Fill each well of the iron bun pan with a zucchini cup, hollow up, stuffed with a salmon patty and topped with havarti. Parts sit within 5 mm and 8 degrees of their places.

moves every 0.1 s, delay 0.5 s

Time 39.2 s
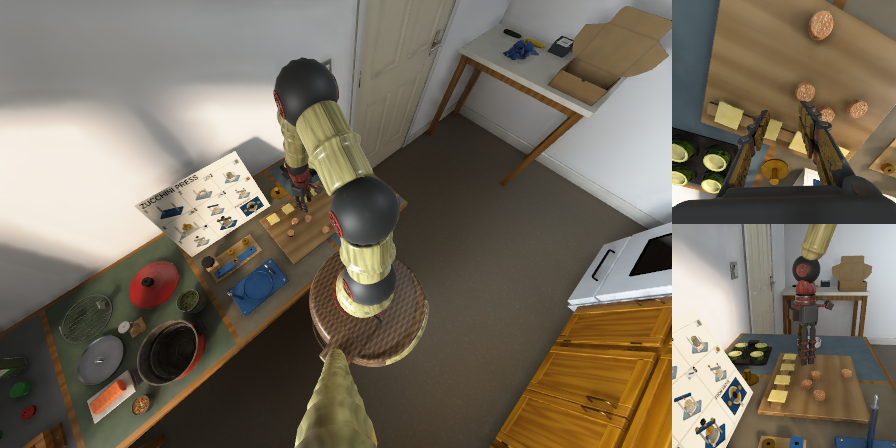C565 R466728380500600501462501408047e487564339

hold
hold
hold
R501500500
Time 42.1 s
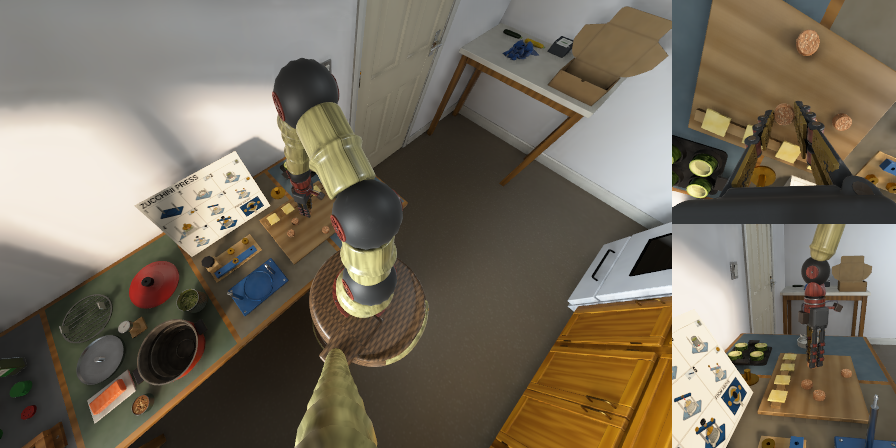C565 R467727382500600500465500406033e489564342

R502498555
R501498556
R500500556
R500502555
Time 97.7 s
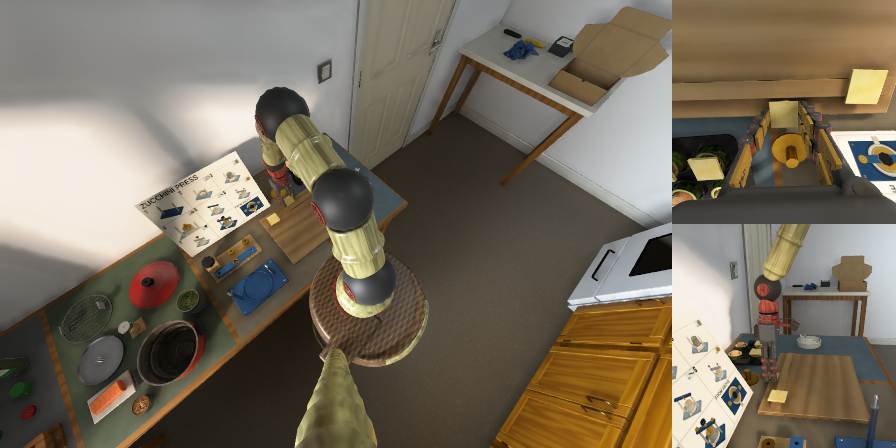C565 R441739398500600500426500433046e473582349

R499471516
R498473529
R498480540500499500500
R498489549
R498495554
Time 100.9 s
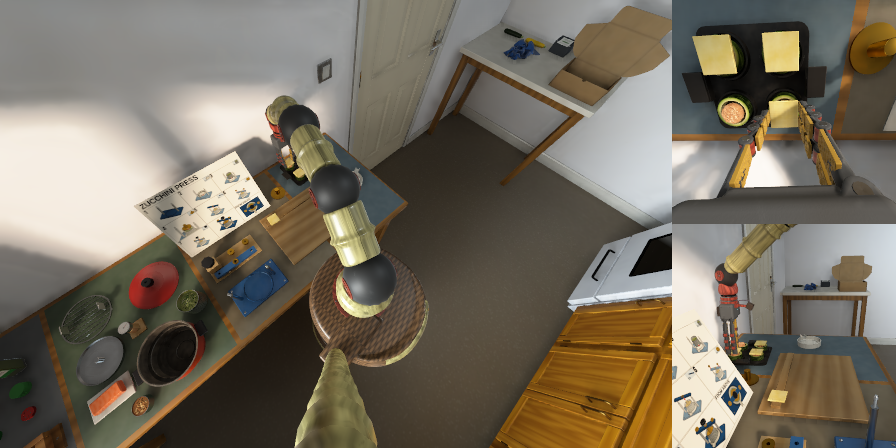C565 R437733453500600500428500430045e476608371

hold
hold
R500496498
R500491498500499500500
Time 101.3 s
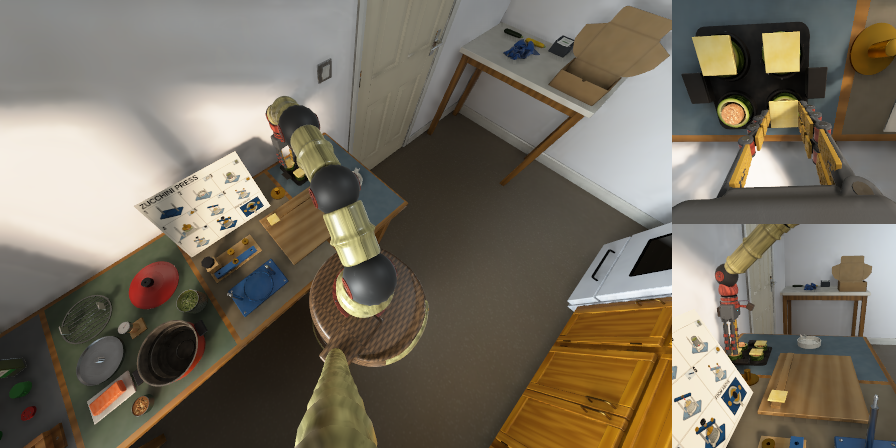C565 R437733453500600500428500430050e476609371

R500486495500497500500
R499481489500493500500
R498481481500489500500
R496487473500485500500
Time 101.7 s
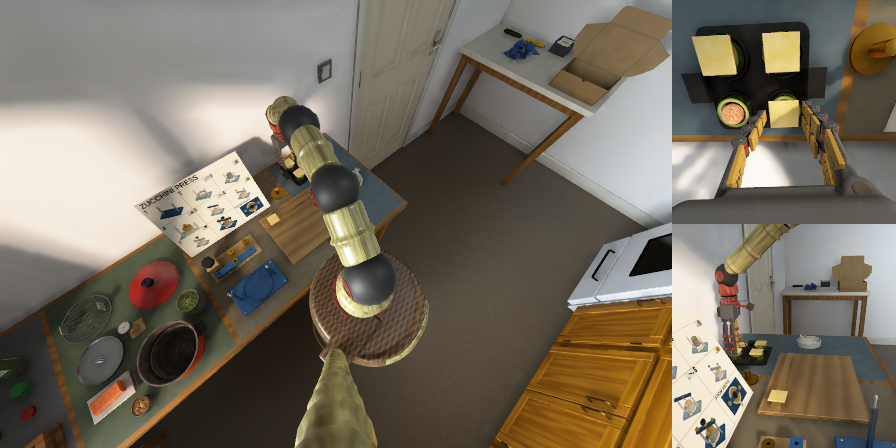C565 R437733453500600500428500430059e476608371

R496494465500482500500
R495498460500481500500
R495498459500481500500
R495498459500481500500
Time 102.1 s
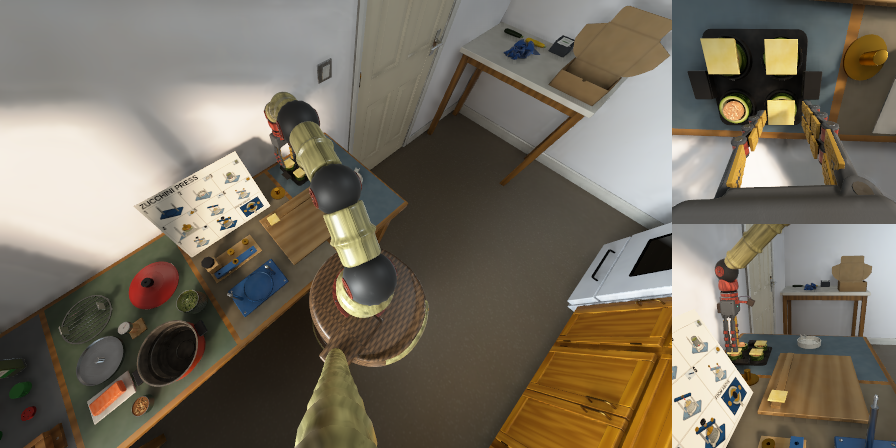C565 R436727449500600500435500424059e476601368

R495498459500481500500
R494498459500482499500
R495498459500482499500
R494498459499481500500
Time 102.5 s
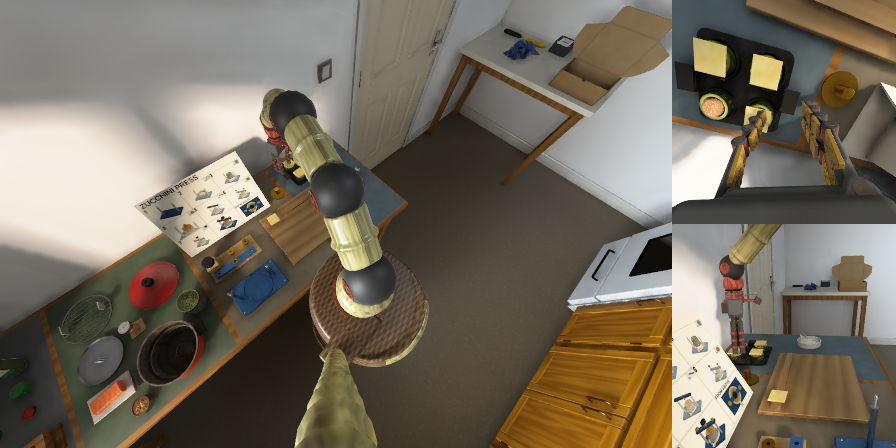C565 R434726435499600500457500410059e475591361

R495498459499481500500
R495498459499481500500
R495498458500482500500
R495498458500482500500
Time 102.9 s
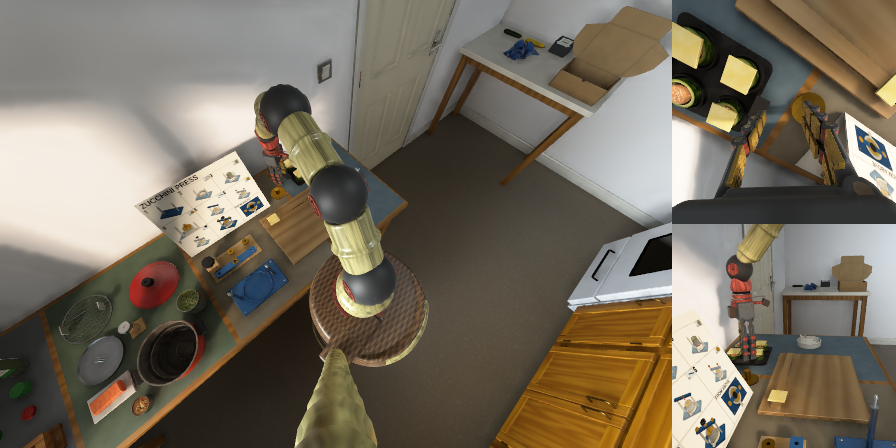C565 R432726419500600501483501402059e473583353

R495499459500481500500
R495500460499481500500
R495502459499481500500
R495503460499481500500
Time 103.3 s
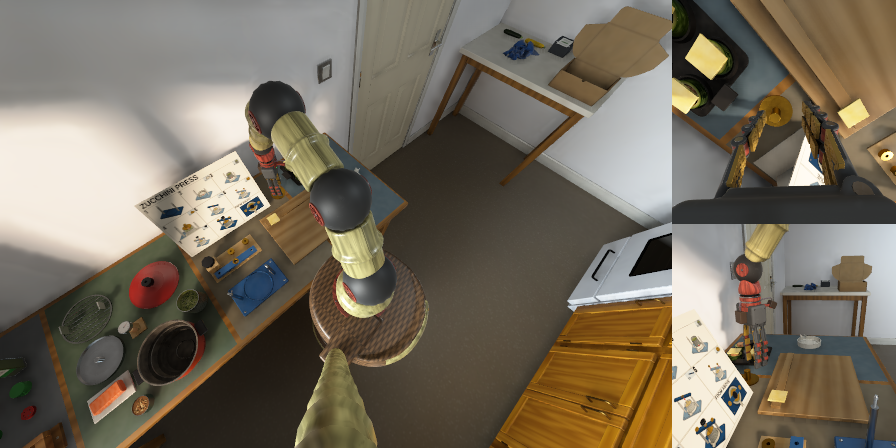C565 R430726402500600501510501400059e471577346

R496504462499482500500
R496504468500483500500
R497504474500485500500
R499502484500489500500
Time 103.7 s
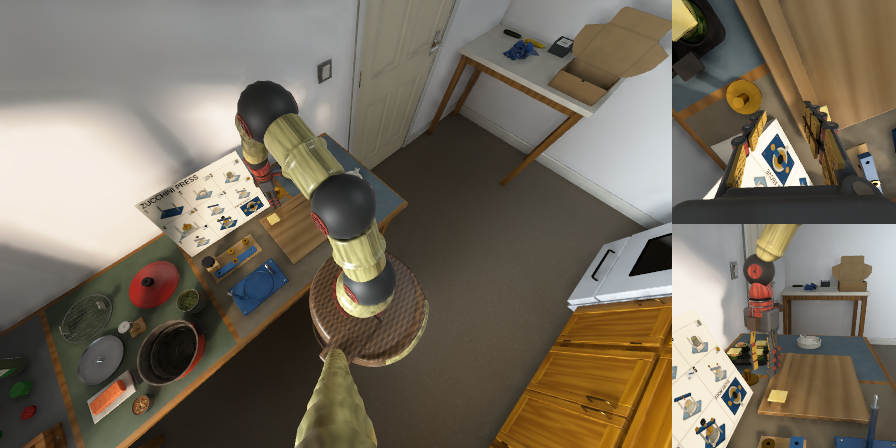C565 R427726386500600501536501407059e469572338

R500501493499494500500
R501500498
hold
hold
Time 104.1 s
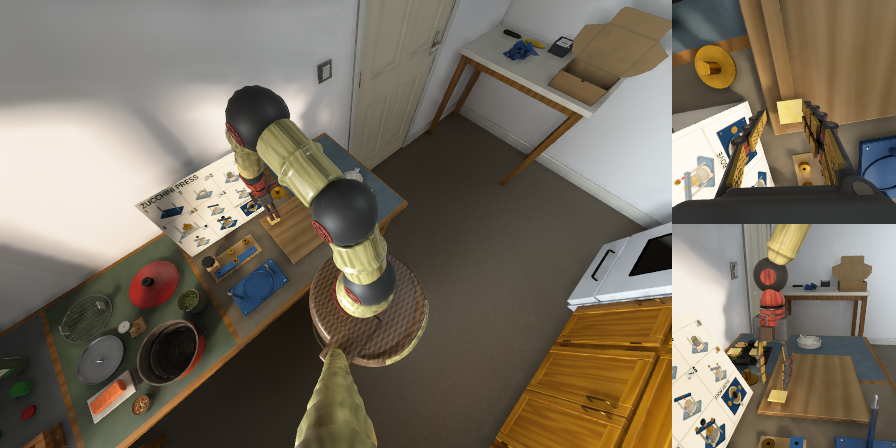C565 R426729373500600501558501419059e466571332

hold
hold
R502501500
R503507502
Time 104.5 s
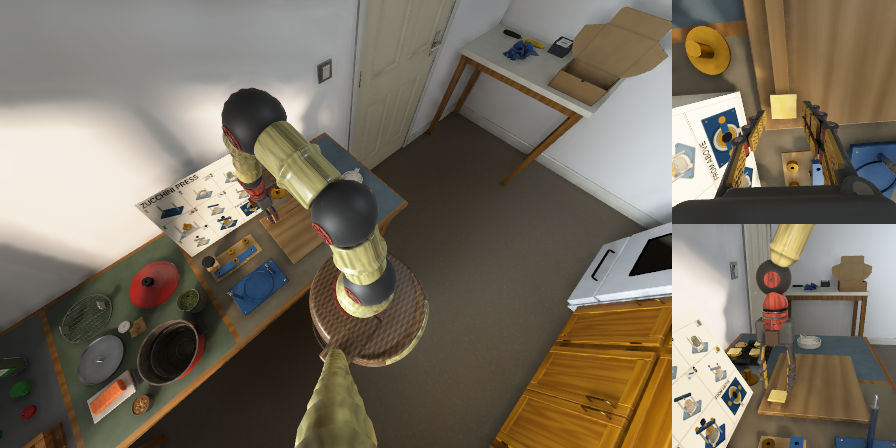C565 R425729370500600500562500422059e465571331

R503513503
R502516502
R501514501
R502510499
R501505499501501501484
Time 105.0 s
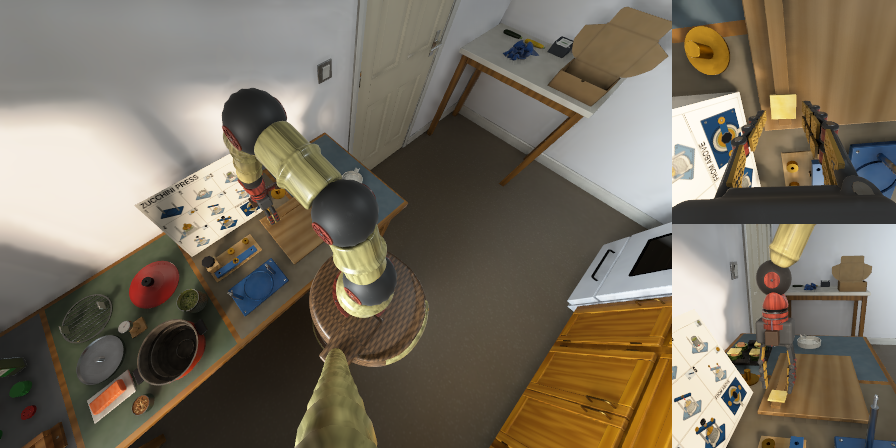C565 R426731371500600500562500422059e465572332

R501501500
hold
hold
hold
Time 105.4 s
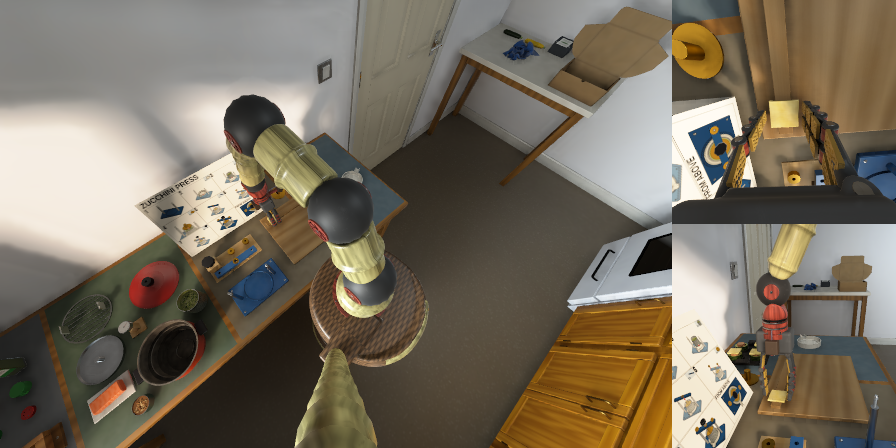C565 R426737371500600500562500422059e463576334

hold
R501497500
R501491501
R502484504500499500500
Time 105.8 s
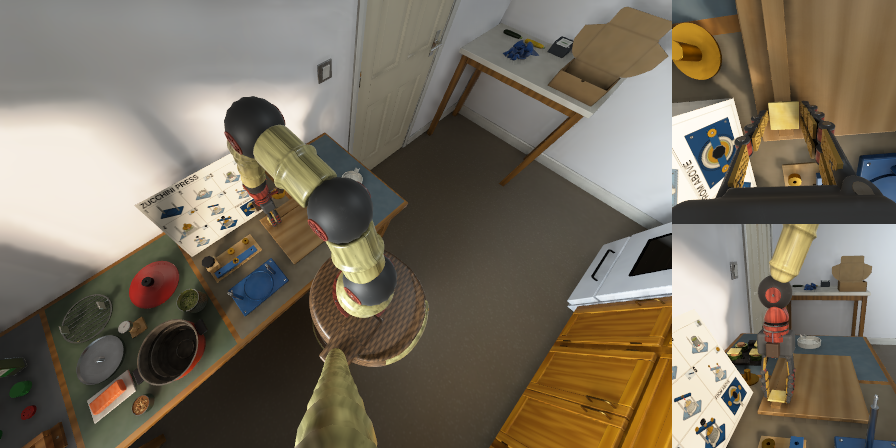C565 R426738371500600501561501421047e463577335

R505477513
R509475523500499500500
R512479536
R514486546500499500500
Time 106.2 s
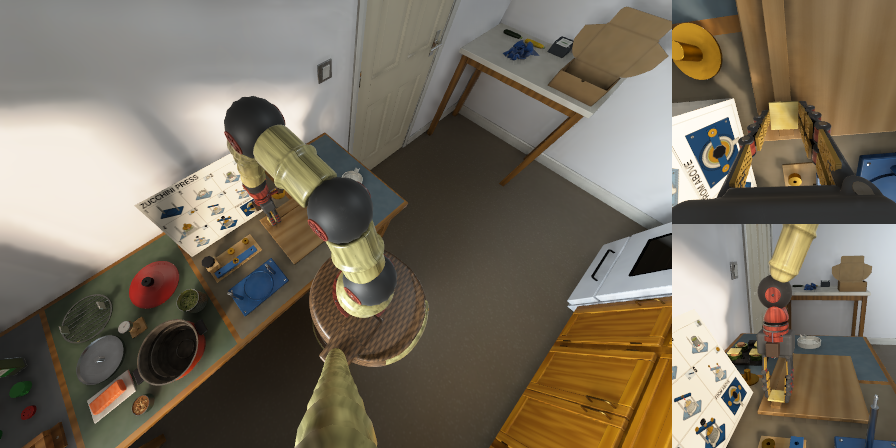C565 R426737371500600500561501421045e464576334

R515493551500498500500
R516497551
R516498552500498500500
R516498551
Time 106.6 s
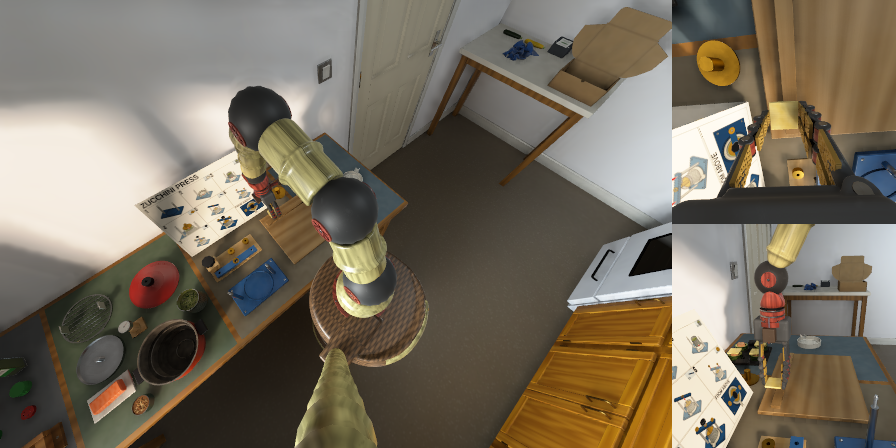C565 R429727383499600501563501422045e468572337

R515498551501499500500
R515498550501499500500
R515498550501498500500
R515498551
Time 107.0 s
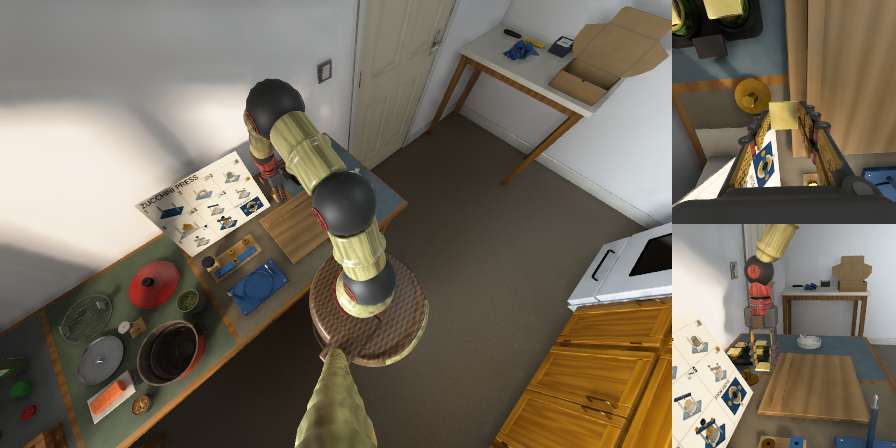C565 R434727401499600499565500424045e473576346

R515498551501499500500
R515498550501499500500
R514499550502498500500
R514500550
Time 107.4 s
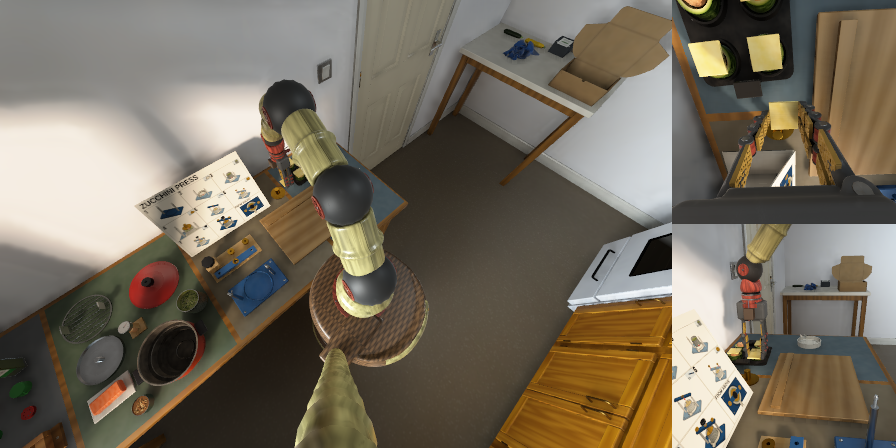C565 R440727423499600499566500425045e477584357

R514501549501499500500
R514502546501499500500
R512503540501498500500
R509502530
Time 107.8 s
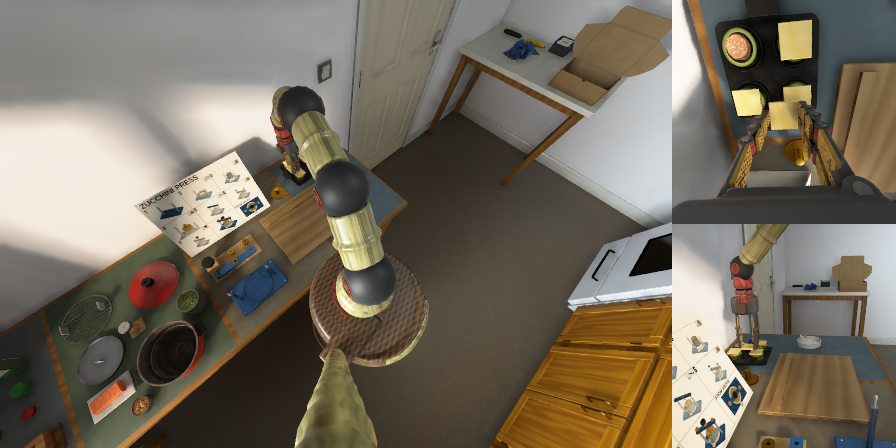C565 R446727444499600499568500426045e481594367

R505501517
R502499507
R501498501
hold
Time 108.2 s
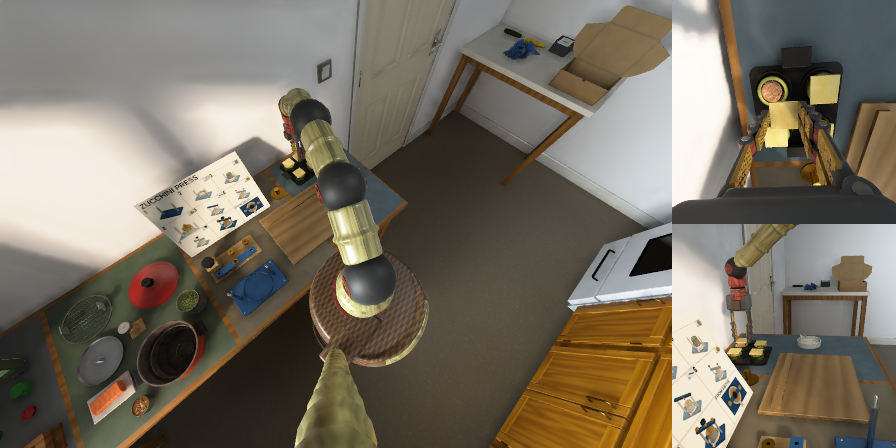C565 R452729465500600499569499428045e484610375

hold
hold
hold
hold
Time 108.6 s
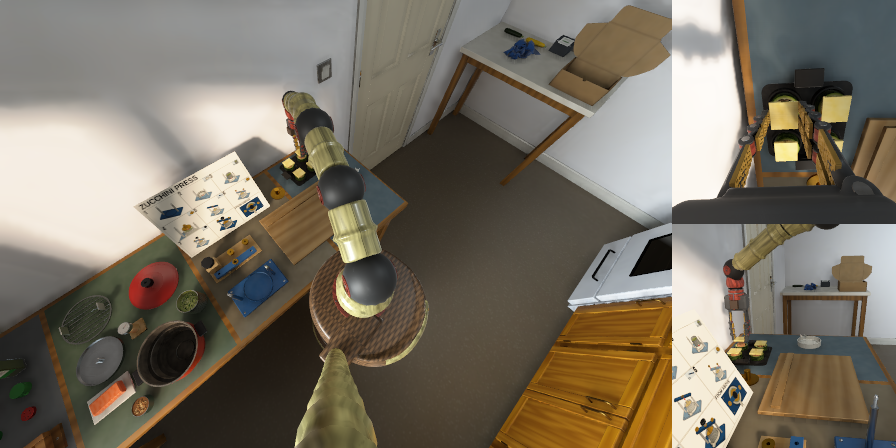C565 R453729469500600500569500428045e485616378

hold
R500500497
R501504496
R501507496
R501508497
R500506498
R500503498500500500514
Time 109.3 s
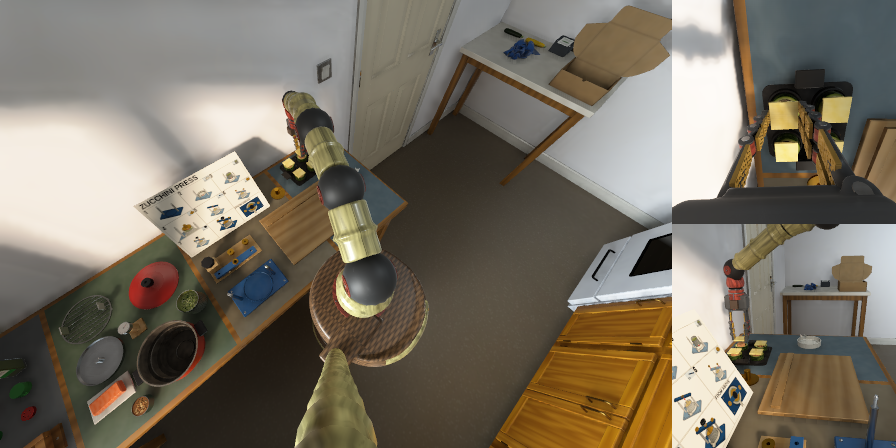C565 R453730469500600500569500428045e485616378

R500500498
hold
hold
hold
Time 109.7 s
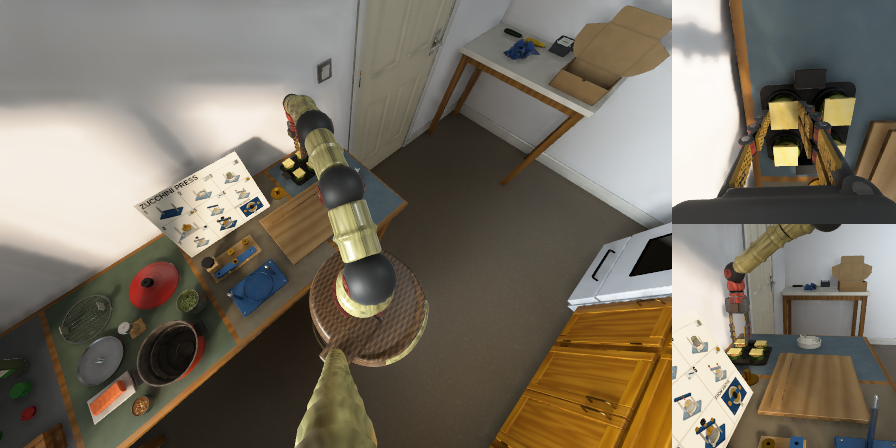C565 R453733468500600500569500428045e485618378

hold
hold
hold
hold
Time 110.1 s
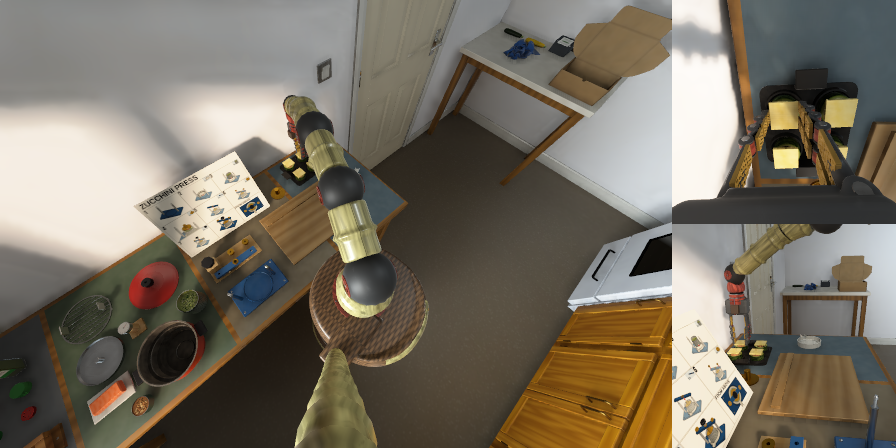C565 R453734468500600500569500428050e485619378

R501494498
R501488498
R500479496
R499472491
R498465484
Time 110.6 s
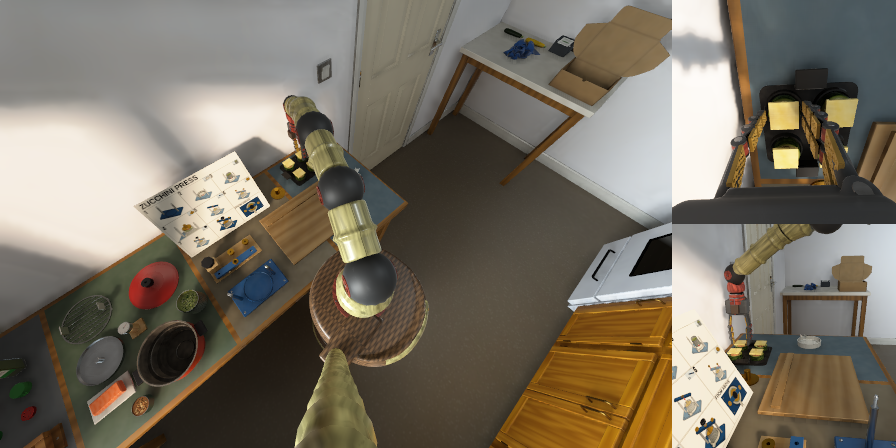C565 R453734468500600500569500428059e485619378

R497461478
R496462472
R495465468
R495472470
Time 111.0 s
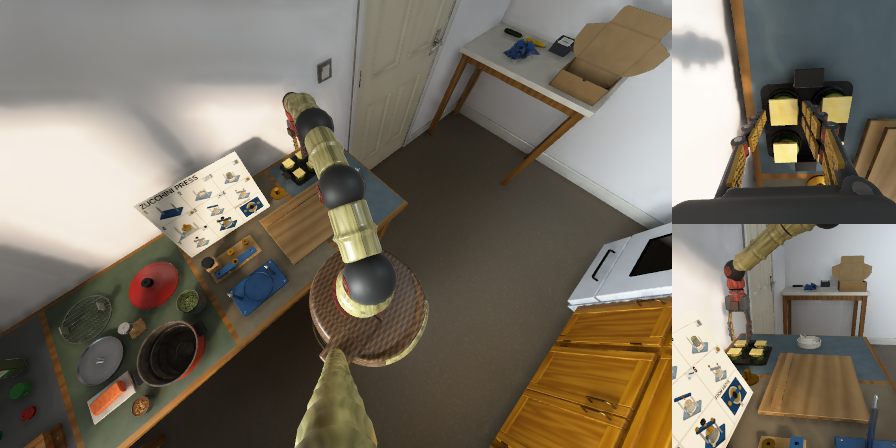C565 R453728467500600500569500428059e485612377

R496479475
R498488483
R499495490
R500498495
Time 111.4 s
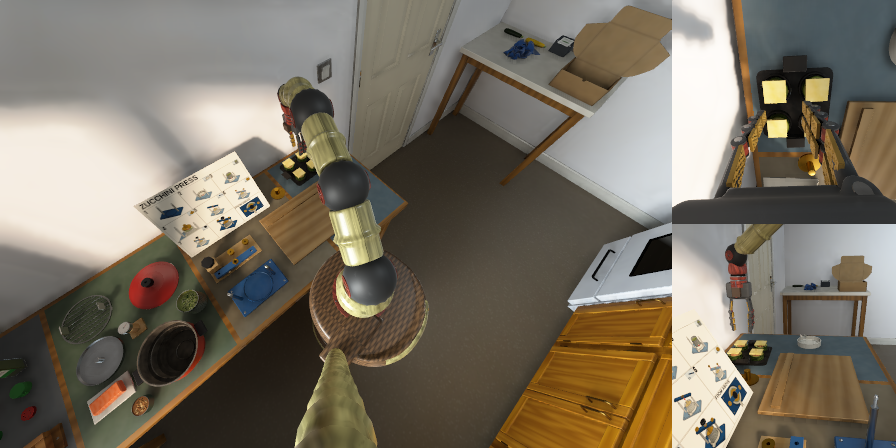C565 R451713457499600501569501428059e485593370

hold
R500497498
hold
hold
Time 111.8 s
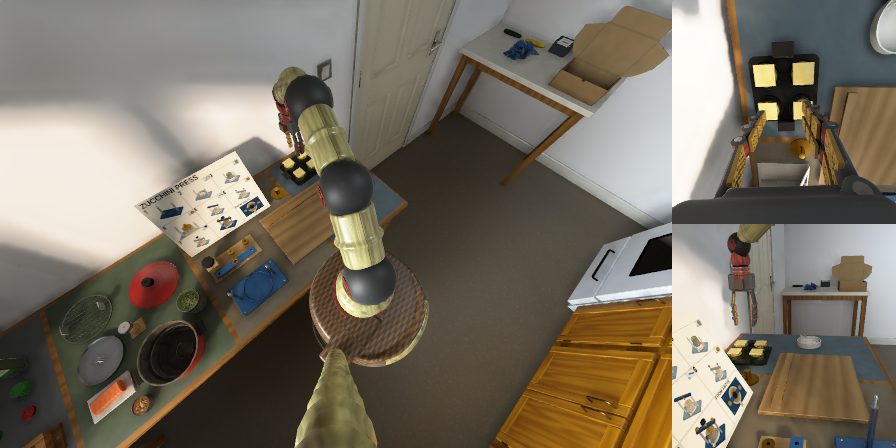C565 R450708451500600500569501428059e485586365

hold
hold
hold
hold
